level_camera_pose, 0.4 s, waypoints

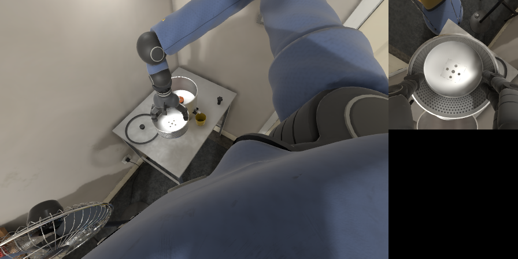R -120 643 427, 0 100 0, -100 0 6, 129, tips 0 -77 178, 15 75 179, -15 75 179. Base. Camera 935, 0 88 48, 100 0 0
R470661357500600500400500506129t500500500i500500500m500500500 B500500500

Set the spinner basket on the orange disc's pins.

R472653381501600500401501512152t500481493i500519494m500517494
